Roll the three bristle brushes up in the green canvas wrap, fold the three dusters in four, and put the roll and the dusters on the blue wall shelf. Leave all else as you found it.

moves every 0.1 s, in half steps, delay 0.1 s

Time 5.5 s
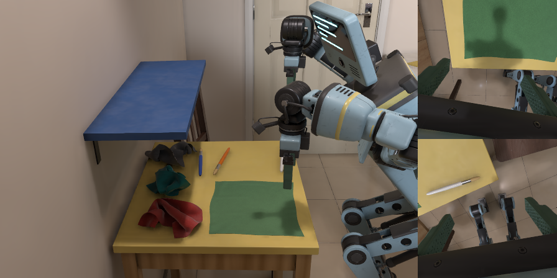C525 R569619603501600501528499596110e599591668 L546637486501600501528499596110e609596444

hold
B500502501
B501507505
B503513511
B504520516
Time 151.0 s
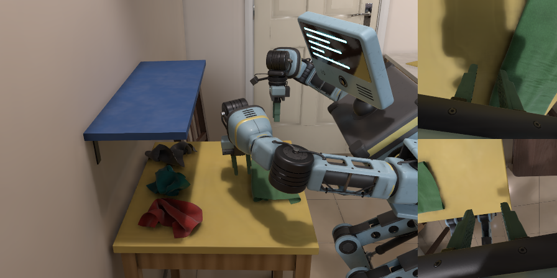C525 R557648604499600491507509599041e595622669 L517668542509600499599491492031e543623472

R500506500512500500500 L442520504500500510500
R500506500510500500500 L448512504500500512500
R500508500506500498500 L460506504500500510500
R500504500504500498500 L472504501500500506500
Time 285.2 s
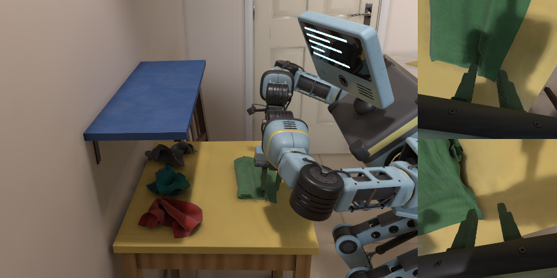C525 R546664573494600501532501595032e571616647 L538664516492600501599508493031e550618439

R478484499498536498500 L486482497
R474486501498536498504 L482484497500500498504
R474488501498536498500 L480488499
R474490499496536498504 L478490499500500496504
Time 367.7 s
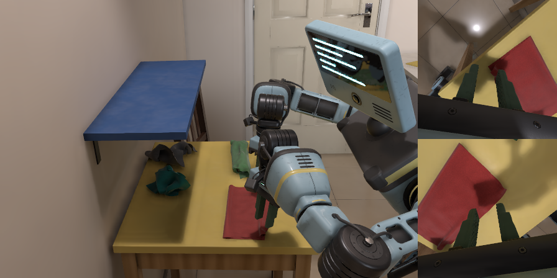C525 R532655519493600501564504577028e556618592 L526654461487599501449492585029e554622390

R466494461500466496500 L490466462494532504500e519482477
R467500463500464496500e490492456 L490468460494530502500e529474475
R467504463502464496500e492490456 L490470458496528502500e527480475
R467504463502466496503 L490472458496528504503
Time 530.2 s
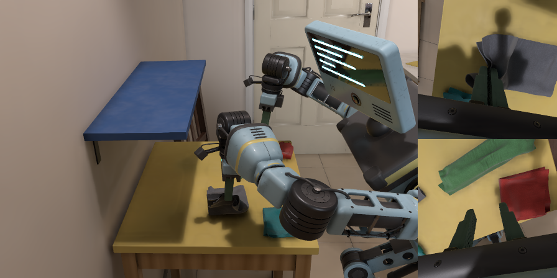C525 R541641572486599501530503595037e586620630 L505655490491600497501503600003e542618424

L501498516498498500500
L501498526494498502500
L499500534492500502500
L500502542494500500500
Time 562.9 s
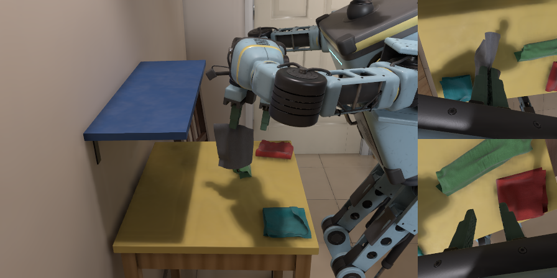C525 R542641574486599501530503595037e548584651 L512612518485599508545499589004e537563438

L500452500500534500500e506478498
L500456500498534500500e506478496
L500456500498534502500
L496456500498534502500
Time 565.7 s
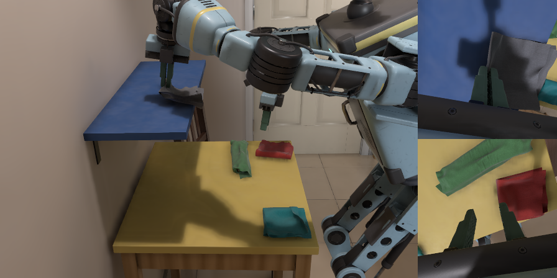C525 R542641574486599501530503595037e548584651 L464583521483597518598518494004e529554463

L448522504500500506500
L454520502500500506500
L462518504
L472514503500500504500
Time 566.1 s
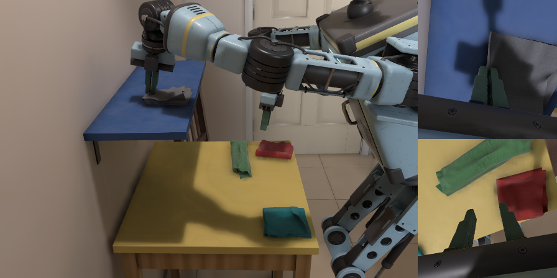C525 R542641574486599501530503595037e548584651 L454588522480596519598521495004e527556471

L482510501
L490506498
hold
hold
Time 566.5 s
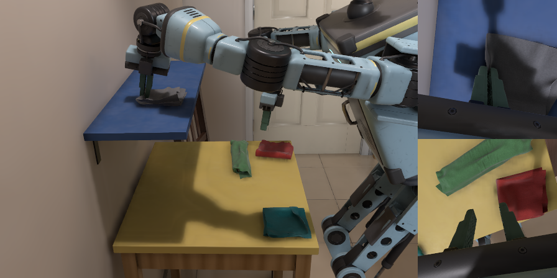C525 R542641574486599501530503595037e548584651 L451589522479596519597523495004e526556473

hold
L498504500500500500510
L494506502500500500518
L484502503
L480502503500500500504
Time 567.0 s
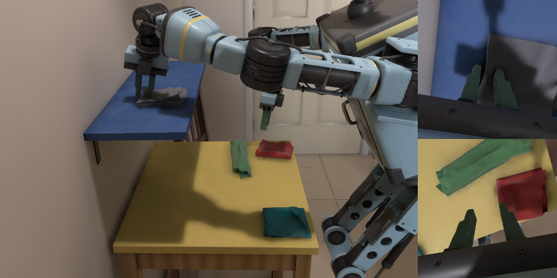C525 R542641574486599501530503595037e548584651 L450589522479596519597523495022e526556475

L482498501500498500500
L490492500500496500500
L498486498502494500500
L502480496502494500503
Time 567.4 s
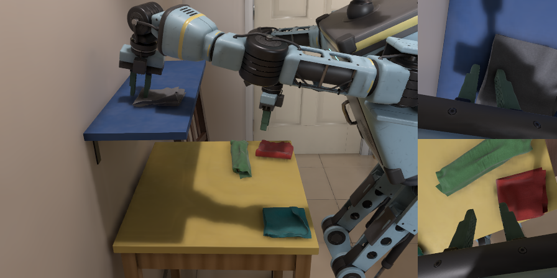C525 R542641574486599501530503595037e548584651 L447588522479596519597522497025e526555480

L506476494502494498500
L508474496500494498500
L512470494500494500500
L514468493502494500500
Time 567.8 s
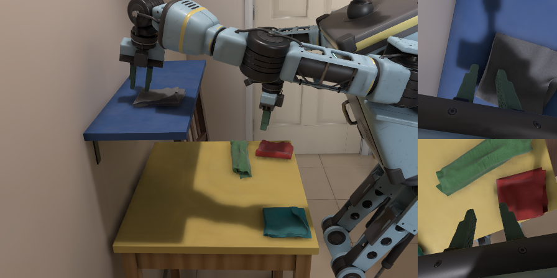C525 R542641574486599501530503595037e548584651 L449583522479596518598521501028e527553480

Re500502500 L510480494e506484490
L504494498500500498503
hold
hold
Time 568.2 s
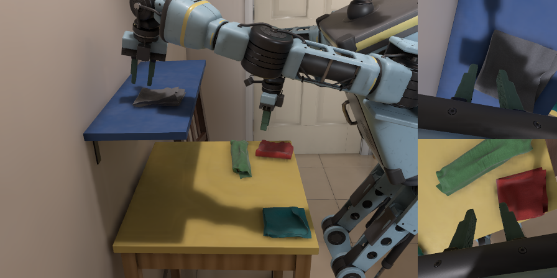C525 R542641574486599501530503595037e548584651 L450579521479596519598521503031e528550478

hold
hold
L502500502500494500500
L506500502502488498497
L510500502502480498500
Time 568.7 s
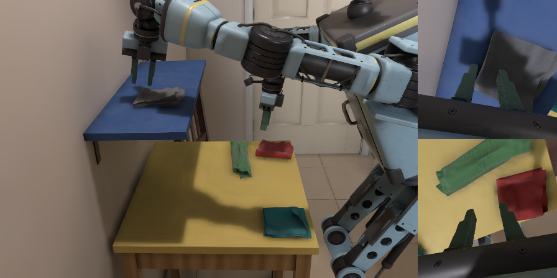C525 R542641574486599501530503595037e548584651 L451579521479596518598521506030e528550477

L512498500502474496500
L514498501502470496500
L516498503502466496496
L518500501504464494500
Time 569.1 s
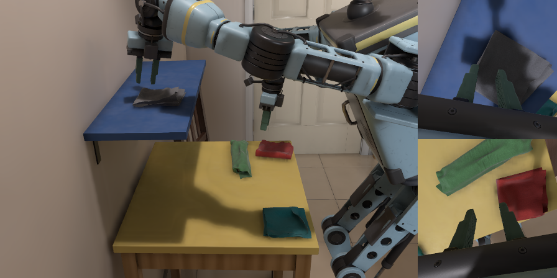C525 R542641574486599501530503595037e548584651 L453579521478596515595518526024e528550474

L516500501504466494500
L516500501502466494500
L516500503502466494496
L518500503504466496500e502490492
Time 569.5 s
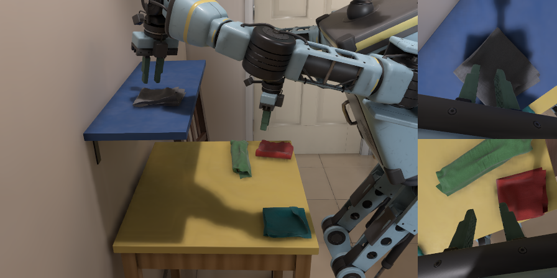C525 R542641574486599501530503595037e548584651 L457579521479597511584513552020e528550472

L518500501504464496500
L516500499502464496500
L516498503502466496495
L516504505502466496500
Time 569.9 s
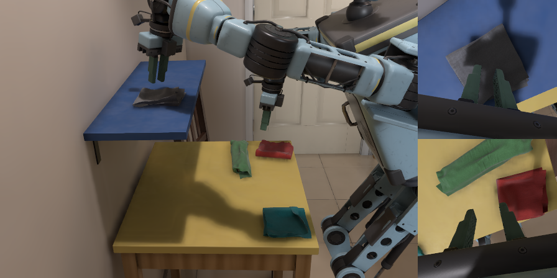C525 R542641574486599501530503595037e548585651 L461579522479598507568509573015e529548471

L516506503504466496500
L516506501504464498500
L516508501502464498495
L516510503502466496500
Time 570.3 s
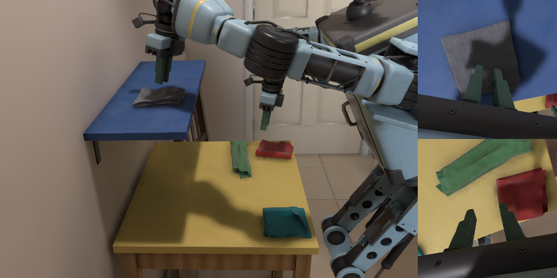C525 R542641574486599501530503595037e548585651 L464580522480598504550507587010e529549470

L516512503502466496500
L516512501502464498500
L514516499502466498500e502500492
L510526500504470498500e500502492
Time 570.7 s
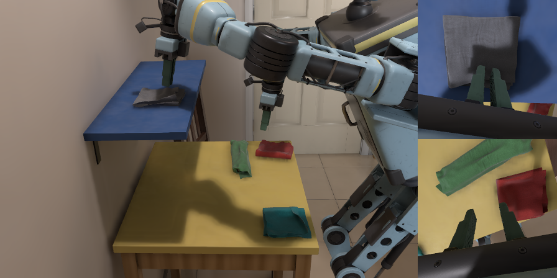C525 R542641574486599501530503595037e548584651 L468583523482598499523505597010e529549468

L508532502502474500503e500508490
L506536500500480500500
L504520500502488500496
hold
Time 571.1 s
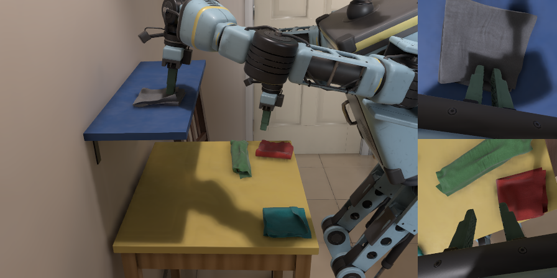C525 R542641574486599501530503595037e548584651 L469589523482598498508503600009e528551467

L500504500500498500500
hold
hold
hold
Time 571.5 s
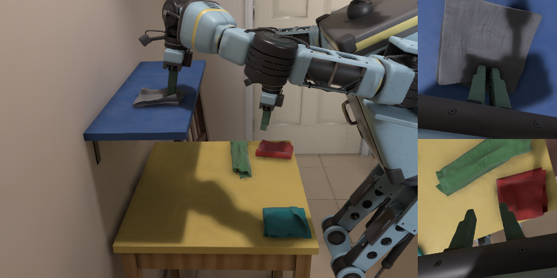C525 R542641574486599501530503595037e548584651 L469590523482598498507503600008e528552467

hold
L500502500
L500504500
L498506500
hold
L500504496500500500511
L500504492
L498502488500500500516
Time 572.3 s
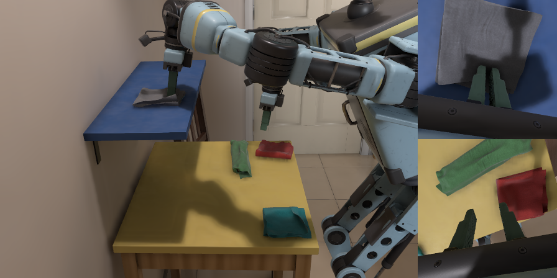C525 R542641574486599501530503595037e548584651 L469590523482598498507503600013e528552466

L498504488
L500504488500500500511
L499502486
L500504488500500500511
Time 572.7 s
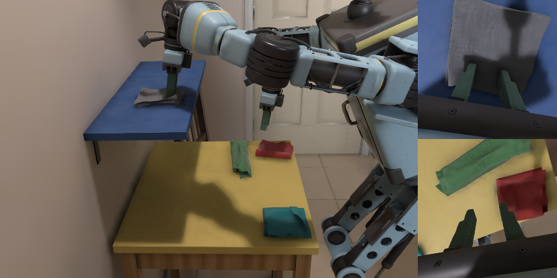C525 R542641574486599501530503595037e548584651 L469590520482598498507503600040e529552464

L497504486
L498502488498500500511
L497502486
L499504486500500500510
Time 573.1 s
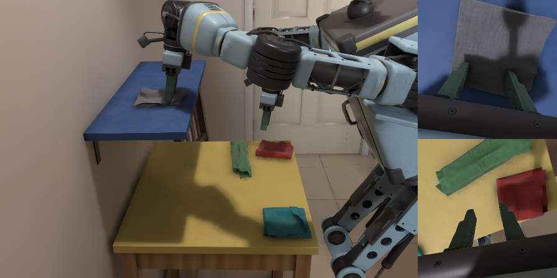C525 R542641574486599501530503595037e548584651 L469590517482598498507503600062e529552462

L499504486
L500502490
hold
hold
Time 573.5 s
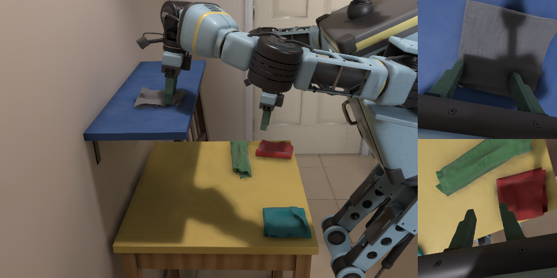C525 R542641574486599501530503595037e548584651 L469590515482598499507503600072e530553460

hold
L502482498
L504464496500502498497
L510456496500502498496
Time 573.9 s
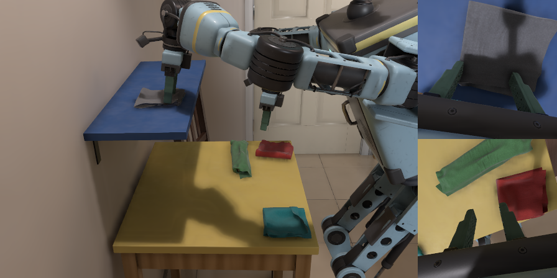C525 R542641574486599501530503595037e548584651 L469587515482598498507503600071e530552460

L522464493
L546480488502500498500
L571498483502500496496
L593510478e525504429
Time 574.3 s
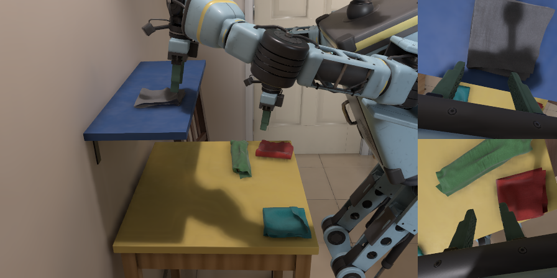C525 R542641574486599501530503595037e548584651 L478581512484599499508502600064e532550454

L605512478502500496496e531500427
L601514478502500496500
L589520478502500496497
L571530481500500494500
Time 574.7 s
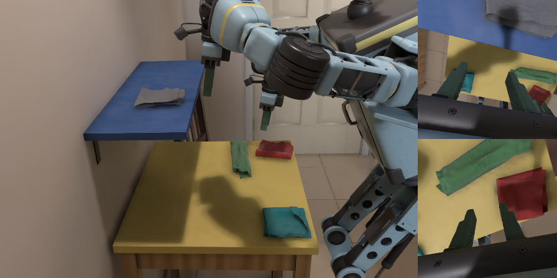C525 R542641574486599501530503595037e548584651 L499584507485599500508501600057e539551440

L557544484500500494497
L547562486500500494500
L541578484500500494496
L537590484500500494500
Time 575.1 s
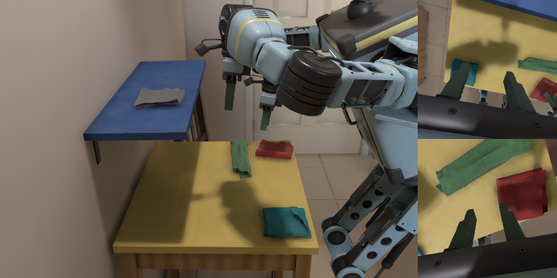C525 R542641574486599501530503595037e548584651 L509594504489599500508501600050e541555434

L535598485500500496497e513540473
L535600487500500496500e513540475
L538598488500500496497e513544475
L540592488500500496500e513544477
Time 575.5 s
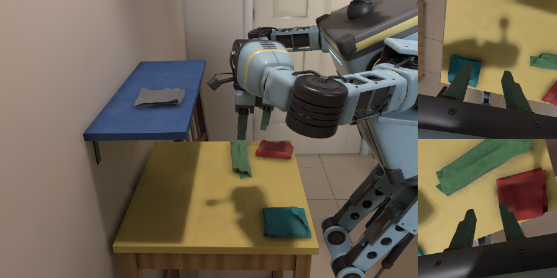C525 R542641574486599501530503595037e548584651 L518618501492600500508501600044e544567427

L540586488500500496500e513538481
L540582488e513536483
L540580488500500498496e513536485
L544580490
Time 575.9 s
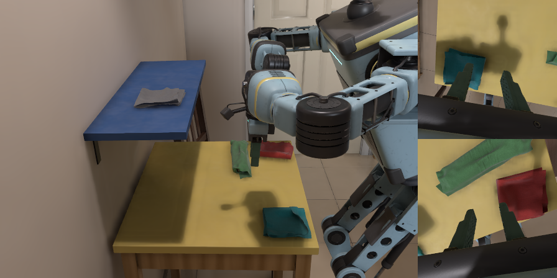C525 R542641574486599501530503595037e548584651 L526633499494600499507501600040e546573424

L544580490
L546578490500502498500
L548574492500500498497
L548564494500500500500
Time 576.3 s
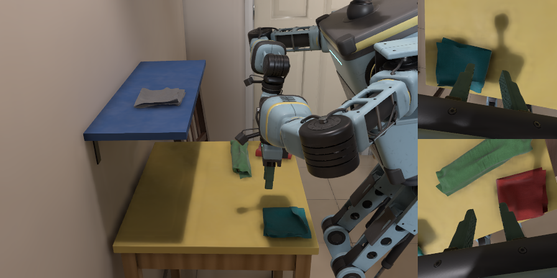C525 R542641574486599501530503595037e548584651 L537652496495600499508501600037e550584421

L542552492
L532536495e508514496
L522524497
L510512500
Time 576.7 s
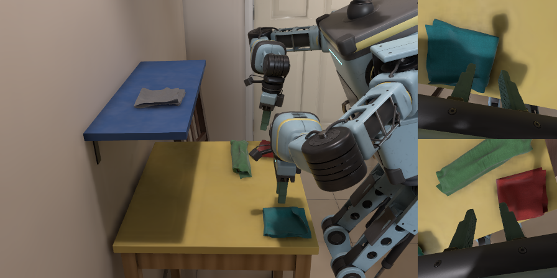C525 R542641574486599501530503595037e548584651 L544660495495600499508501600037e552588421

hold
hold
L500508500
L502522500
L504536502502500500500
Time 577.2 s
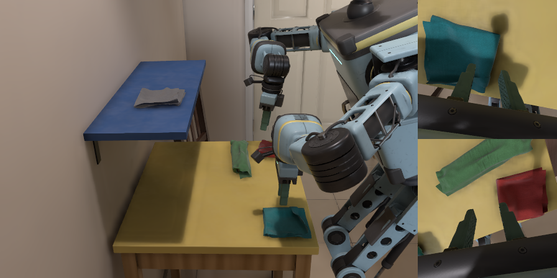C525 R542641574486599501530503595037e548584651 L544663495495600499508501600037e552589421

L504542502
L504534502
L502524502
hold
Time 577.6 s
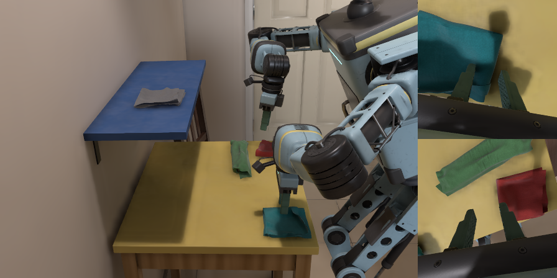C525 R542641574486599501530503595037e548584651 L545670496495600500508500600037e552593422

hold
L500500500
hold
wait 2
L500506498494498500500
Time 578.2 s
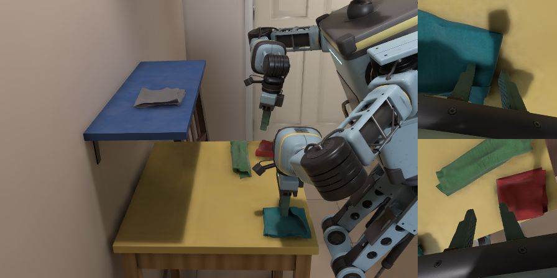C525 R542641574486599501530503595037e548584651 L545671496495600500508500600037e552594422

L498510498490498500500
L498510498492500500500
L500506498
hold
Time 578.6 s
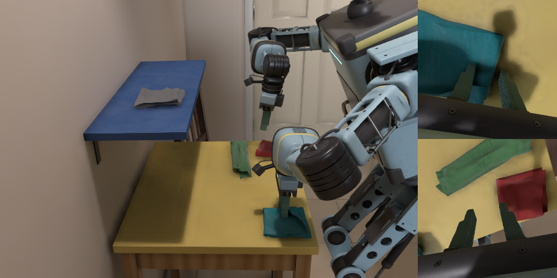C525 R542641574486599501530503595037e548584651 L545673496495600495507505600037e550595424

L500506498500500500495
hold
L500504496502500500493
L500504494
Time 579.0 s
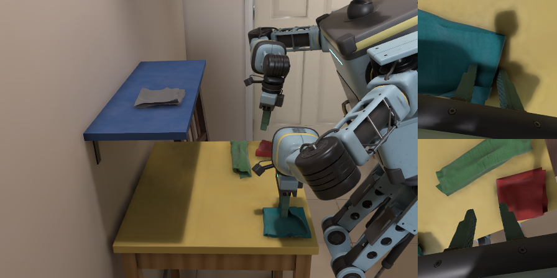C525 R542641574486599501530503595037e548584651 L545673495495600494507506600032e550595424

L500504494502500500495
L500506494
L500506496500500500495
L500504494
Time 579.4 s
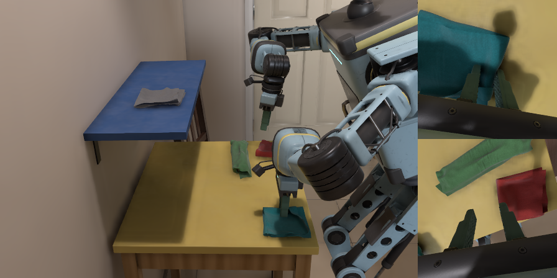C525 R542641574486599501530503595037e548584651 L545672494495600495507505600022e551594423

L500504494500500500494
L502504494
L502504494502500500496
L500506494
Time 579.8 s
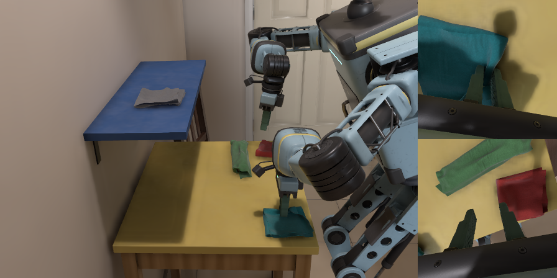C525 R542641574486599501530503595037e548584651 L545672493495600495507505600011e552594422

L500506494500500500496
L500504494
L500504492
L500504492
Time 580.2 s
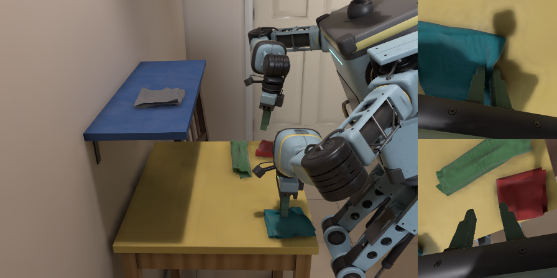C525 R542641574486599501530503595037e548584651 L545672493495600495507505600010e553594422

L500504494500500500497
hold
hold
hold
L498492498
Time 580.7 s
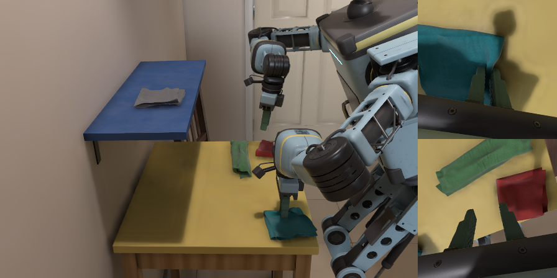C525 R542641574486599501530503595037e548584651 L545672492495600495507505600009e553594421

L494482496
L488470496502500502497
L486458497
L482448495502500500500
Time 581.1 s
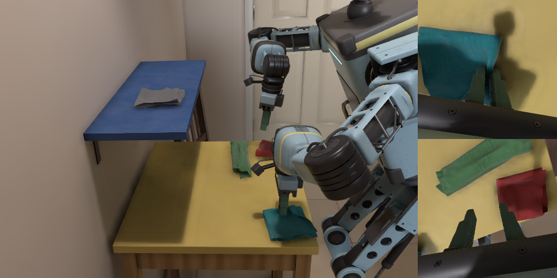C525 R542641574486599501530503595037e548584651 L543668491494600496507505600009e554590419

L476444493502502500500
L474446489502500500500
L473448485502500500500
L469448483502500502500e513466483
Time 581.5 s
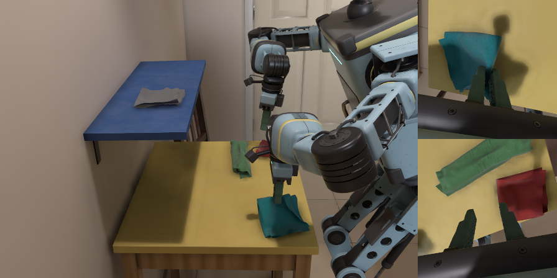C525 R542641574486599501530503595037e548584651 L538656489494600497507503600009e556584416

L467450479502500502500e515466483
L465450477502500500500
L465452477502500500500
L467450477502500500500
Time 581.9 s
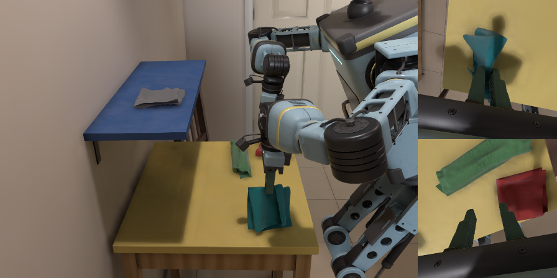C525 R542641574486599501530503595037e548584651 L531645485493600499508501600009e560578413

L469450477502500502500
L469450477502500502500
L471450477
L471448477
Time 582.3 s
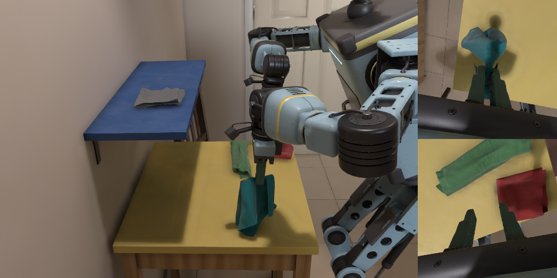C525 R542641574486599501530503595037e548584651 L525636481492600501508500600009e562575411

L471448477
L473450477
L473448477
L473448477500500502500e504480498
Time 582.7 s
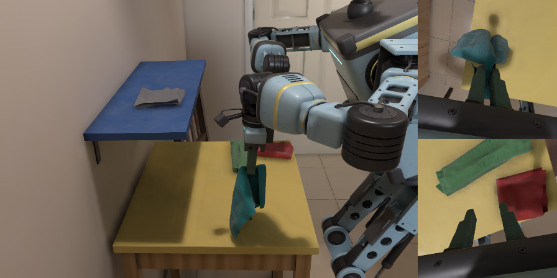C525 R542641574486599501530503595037e548584651 L518623475493600501508500600009e564571410

L473448477e504480498
L475448477e502482500
L475446477
L479454479
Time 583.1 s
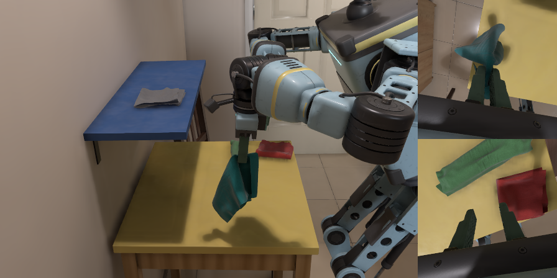C525 R542641574486599501530503595037e548584651 L512612470491600501508499600009e565566409

L483464483
L487472486
L492482490
L496490496500500502500
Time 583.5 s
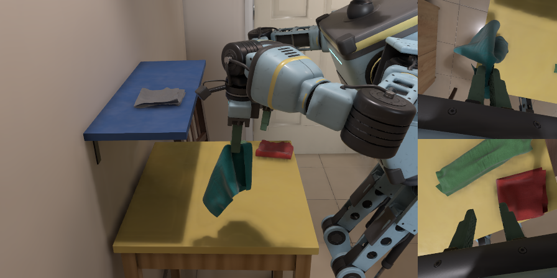C525 R542641574486599501530503595037e548584651 L509604467492600501508500600009e564565410

hold
hold
hold
hold
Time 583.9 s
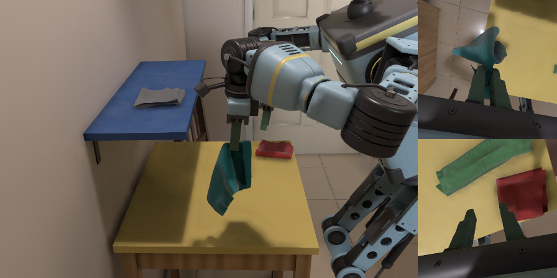C525 R542641574486599501530503595037e548584651 L509604466491600501508500600009e564565410

hold
hold
hold
hold
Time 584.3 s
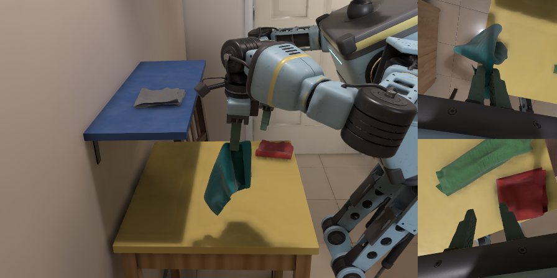C525 R542641574486599501530503595037e548584651 L509604466491600501508500600009e564565410

hold
hold
hold
hold
